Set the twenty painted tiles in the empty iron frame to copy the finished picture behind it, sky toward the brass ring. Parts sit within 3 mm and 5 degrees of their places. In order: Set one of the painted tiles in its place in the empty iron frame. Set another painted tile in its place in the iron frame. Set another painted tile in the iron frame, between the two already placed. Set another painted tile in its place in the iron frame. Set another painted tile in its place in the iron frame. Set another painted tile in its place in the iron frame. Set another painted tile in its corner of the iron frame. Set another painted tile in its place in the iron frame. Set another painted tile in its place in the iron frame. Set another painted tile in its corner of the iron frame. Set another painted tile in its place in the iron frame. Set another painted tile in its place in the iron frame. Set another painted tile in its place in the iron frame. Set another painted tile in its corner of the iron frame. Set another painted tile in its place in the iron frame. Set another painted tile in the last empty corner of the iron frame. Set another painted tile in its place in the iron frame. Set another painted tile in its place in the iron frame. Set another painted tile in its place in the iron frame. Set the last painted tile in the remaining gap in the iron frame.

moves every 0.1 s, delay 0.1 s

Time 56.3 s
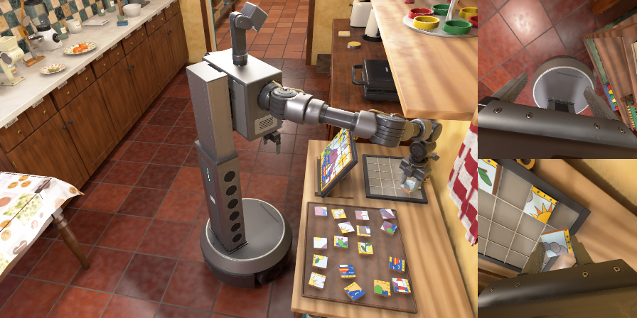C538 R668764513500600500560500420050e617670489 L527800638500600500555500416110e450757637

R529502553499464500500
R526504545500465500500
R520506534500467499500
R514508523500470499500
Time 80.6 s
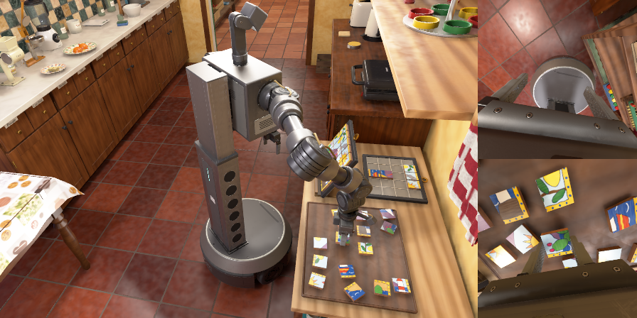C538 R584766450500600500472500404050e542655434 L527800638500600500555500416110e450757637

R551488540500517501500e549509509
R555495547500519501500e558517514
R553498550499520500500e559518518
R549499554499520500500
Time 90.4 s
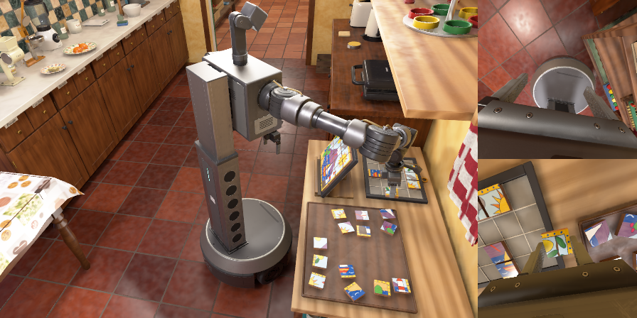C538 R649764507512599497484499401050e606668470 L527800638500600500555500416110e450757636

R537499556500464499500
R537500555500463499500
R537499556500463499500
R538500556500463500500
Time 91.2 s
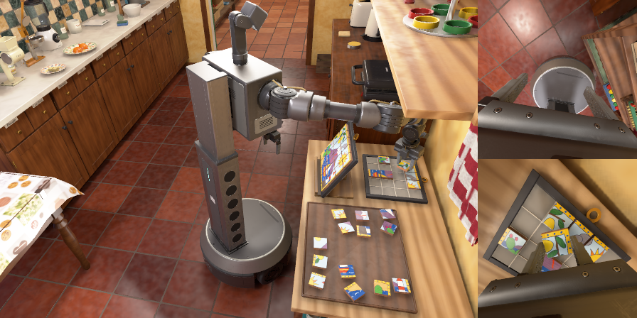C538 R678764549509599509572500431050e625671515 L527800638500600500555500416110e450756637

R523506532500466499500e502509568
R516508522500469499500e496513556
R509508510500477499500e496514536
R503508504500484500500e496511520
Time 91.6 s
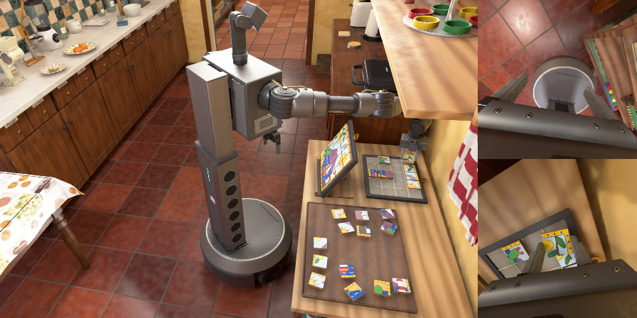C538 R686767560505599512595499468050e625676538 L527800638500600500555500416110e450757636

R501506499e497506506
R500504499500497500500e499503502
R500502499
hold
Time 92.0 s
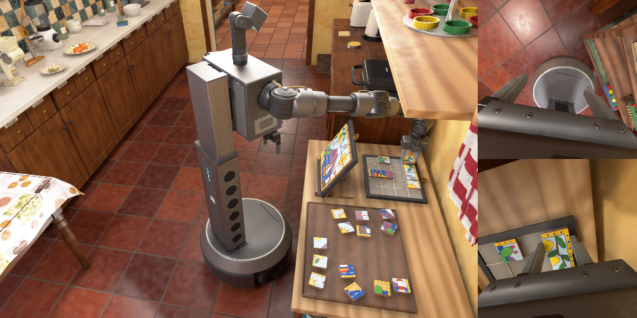C538 R687769560504599512597499478050e624678540 L527800638500600500555500416110e450757636

hold
hold
R500504499
R499508500
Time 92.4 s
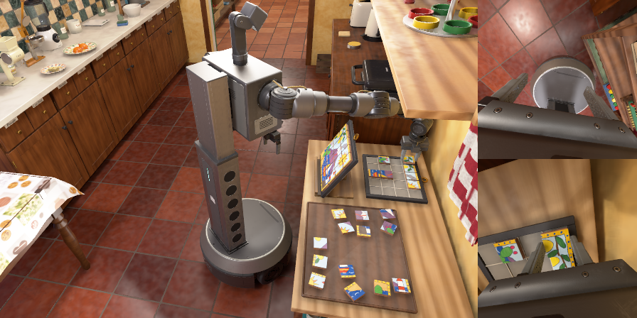C538 R687769560504599512597499478050e624678540 L527800638500600500555500416110e450757636

R499510500
R500508501
R500505500
R499503500500499500511
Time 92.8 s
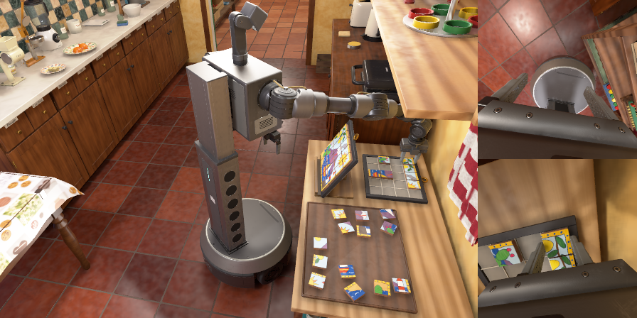C538 R686773561503599512597499478050e623681541 L527800638500600500555500416110e450757636

R500501500
hold
hold
hold
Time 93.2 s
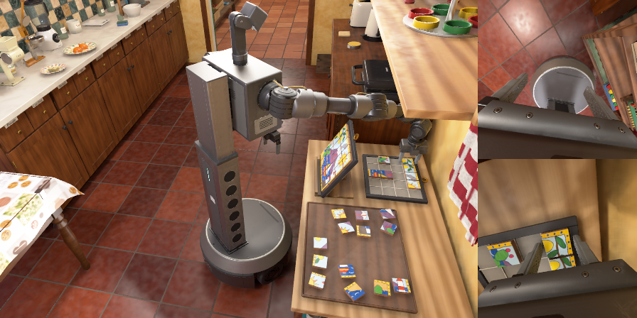C538 R686773561503599512598499478061e623682542 L527800638500600500555500416110e450757636

hold
R500491499
R498483497500501500500
R492476486499505500500
R483477473499510501503
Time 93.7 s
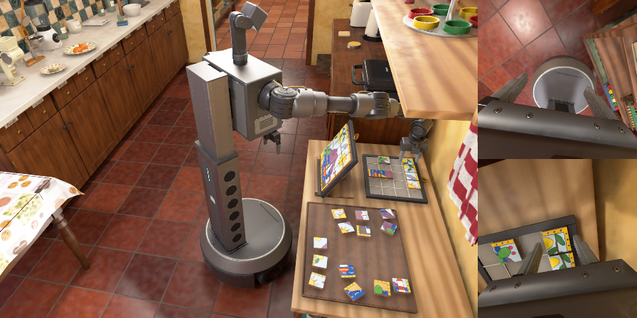C538 R685768559504599512597499476061e625676536 L527800638500600500555500416110e450757636

R474480457499516501500
R468486447499521501500
R465492442498523501500
R464496442498524502500
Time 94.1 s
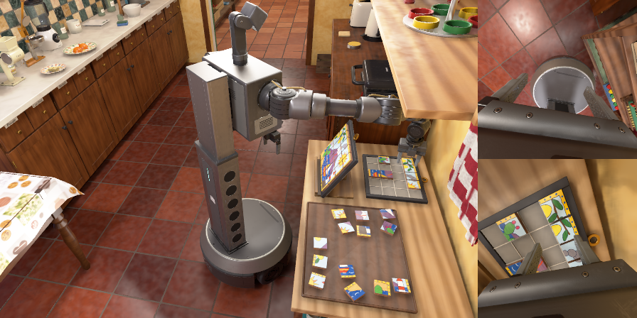C538 R674762541506599509588499453064e623668505 L527800638500600500555500416110e450757636

R464499443498524502500
R464500442498524502500
R464501442498523502500
R464501442499523503500
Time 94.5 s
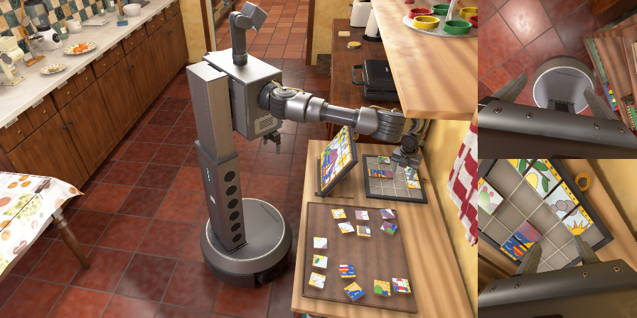C538 R660762519506600505570499428064e614667481 L527800638500600500555500416110e450757636

R464501442499524503500
R465500443499524502500
R465502442499523502500
R465503443499523502500
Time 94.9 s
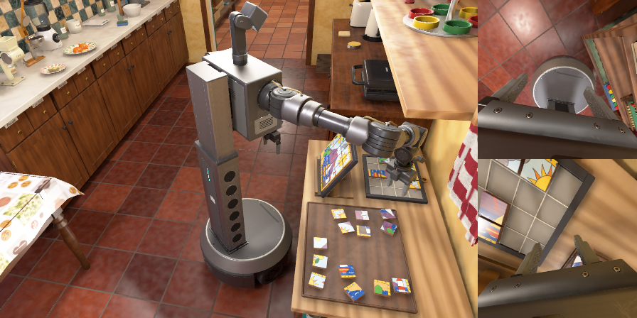C538 R645763495504600502541500409064e600667463 L527800638500600500555500416110e450757636

R470506450499523503500
R476508461499523503500
R484510474499522503500
R490511484499520502500
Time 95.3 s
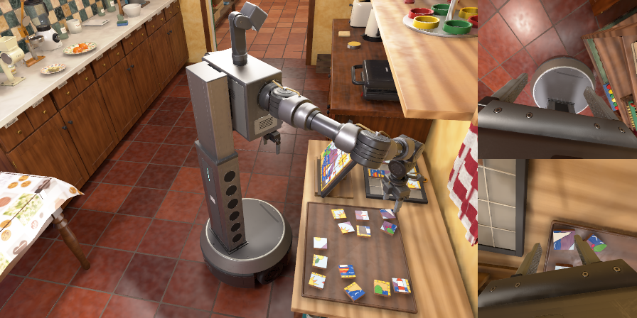C538 R636765482501600500515500401064e590666454 L527800638500600500555500416110e450757636

R496509493500515501500
R498506497500510501500
R500503500
hold
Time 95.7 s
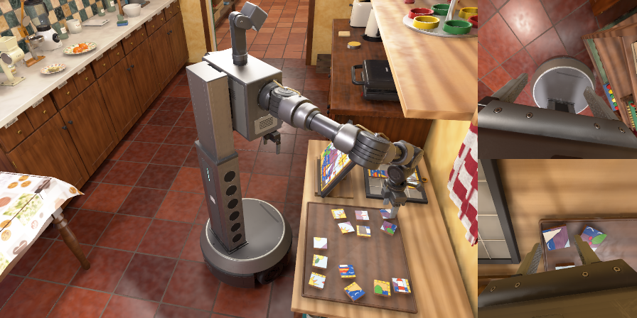C538 R635768480500600500500500400064e590666454 L527800638500600500555500416110e450757636

hold
hold
R499507501
R499513501500501499500
R499516501
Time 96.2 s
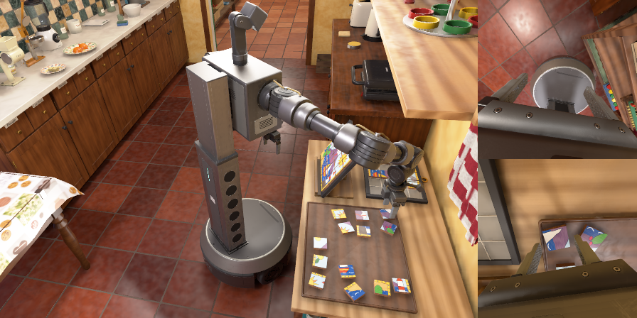C538 R635770480500600500500500400064e591667455 L527800638500600500555500416110e450757636

R500513500500500500483
R500508501
R500504500
hold
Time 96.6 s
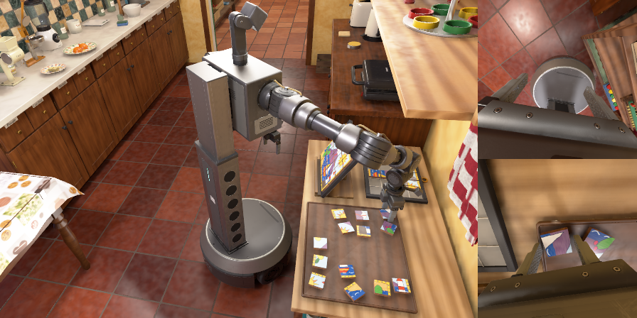C538 R635774480500600500499500400050e592668456 L527800638500600500555500416110e450757636

R500500500500500500495
hold
hold
R500492500
R501483502500499500500
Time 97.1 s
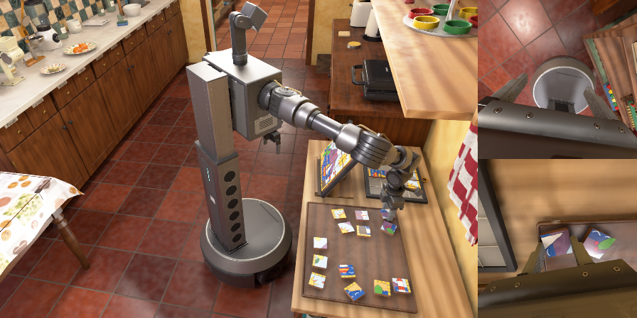C538 R635774480500600500499500400050e592668456 L527800638500600500555500416110e450757636

R505475514500493499500
R508474527500485500500
R512480540500475500500
R515488545500468500500e525499523
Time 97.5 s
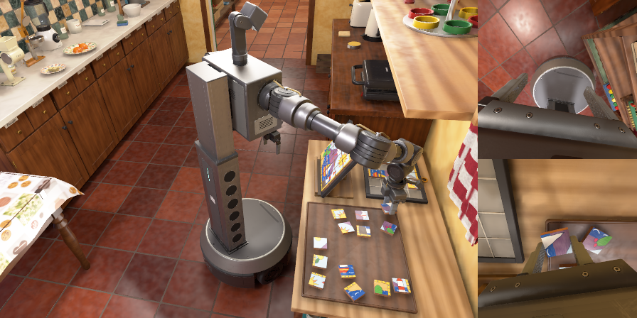C538 R637765486500600500512500401050e594667457 L527800638500600500555500416110e450757636

R516495548500465500500e527498528
R516498548500464500500e528498532
R515500548500464500500
R515501548500464499500
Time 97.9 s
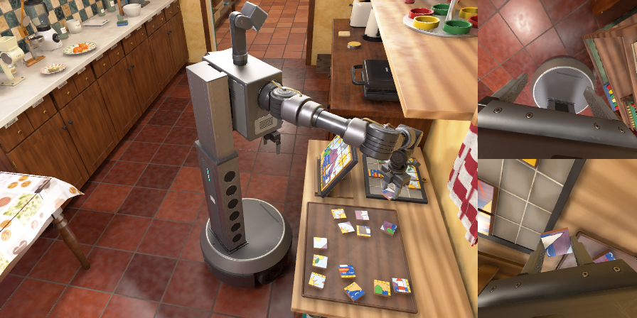C538 R643763504500600500555500416050e605666469 L527800638500600500555500416110e450757636

R515502548501464499500
R514504546501465500500
R511506537501467500500
R508509525500471499500
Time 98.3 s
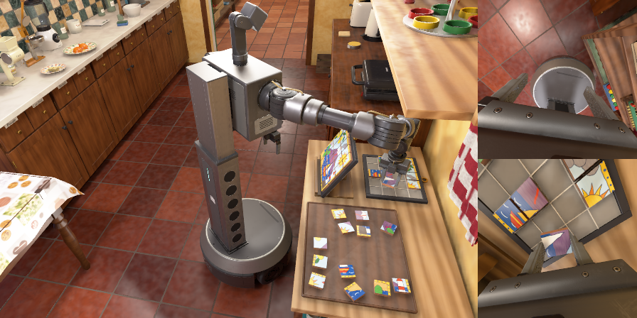C538 R649765522500600501587500450050e614667482 L527800638500600500555500416110e450757636

R504510512500477499500
R501509504500485500500
R499506501500492500500
R499504500
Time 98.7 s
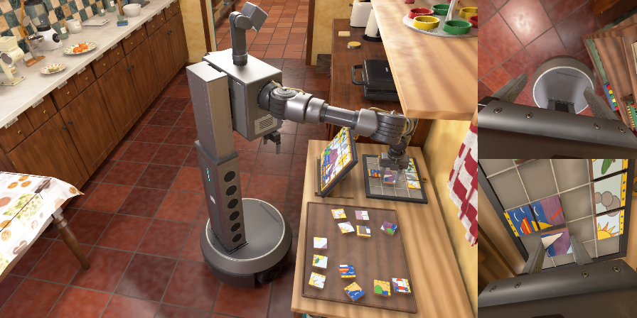C538 R651768527501600501597500476050e616669486 L527800638500600500555500416110e450757636

hold
hold
hold
R500504500
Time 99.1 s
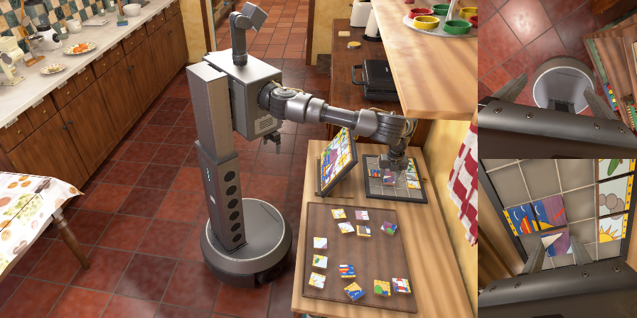C538 R651769527501600501597499477050e616669486 L527800638500600500555500416110e450757636

R500508500
R500510500
R500508500
R500505500500499500500
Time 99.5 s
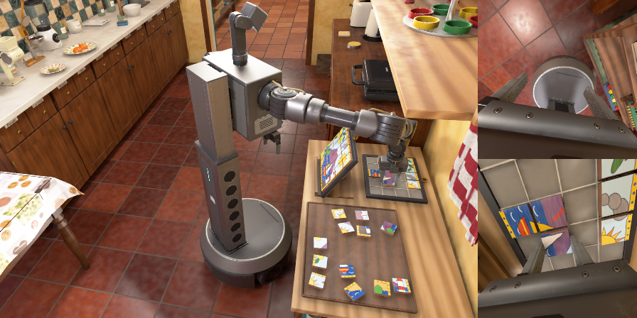C538 R651772527501600501597499477050e616671487 L527800638500600500555500416110e450757636

R500503500500499500511
hold
hold
hold
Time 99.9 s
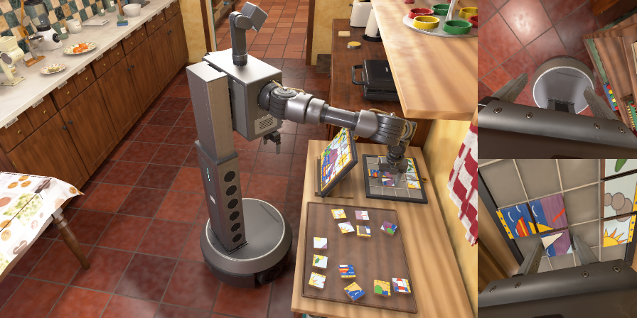C538 R651773526501600501598500478061e616671487 L527800638500600500555500416110e450757636

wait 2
R500491500e500491499
R499482497500501500500e498487494
R495476485500502500500e493486482
R490477469500504500503
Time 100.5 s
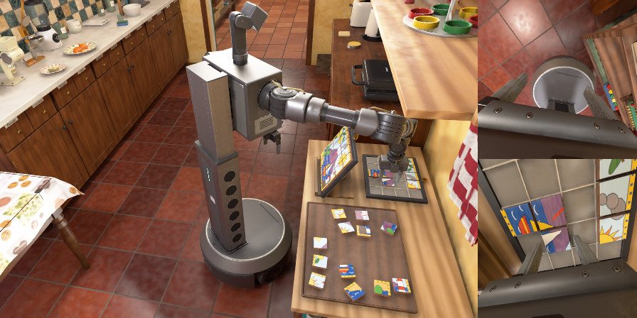C538 R651768525501600501597499477061e615667485 L527800638500600500555500416110e450757636

R485482453500507500500
R483488444500509500500
R481494438499510501500
R481497437499509501500
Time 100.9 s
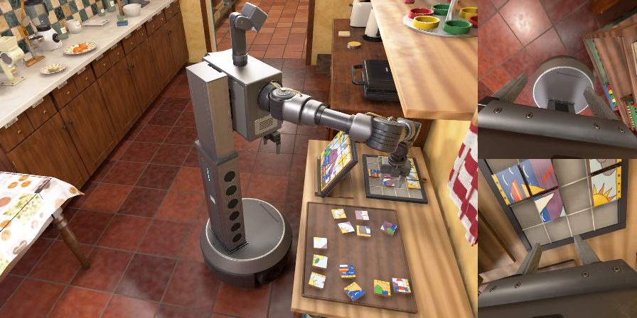C538 R644763505501600501594499467064e604665468 L527800638500600500555500416110e450758636

R482499438500509501500
R482500438500509500500
R481502438500510500500
R481503439499510500500
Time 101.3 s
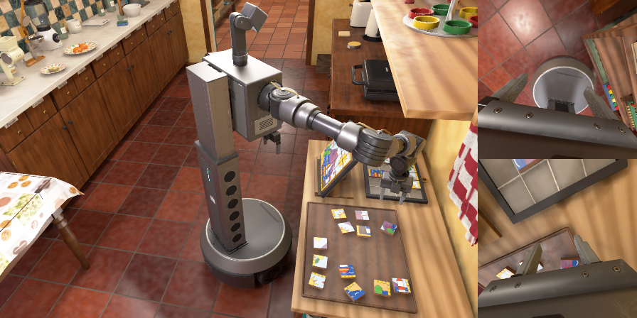C538 R635763479501600501589500454064e590666454 L527800638500600500555500416110e450758636

R484506447499510500500
R488507457499509500500
R492510470500509500500
R494511482500508501500
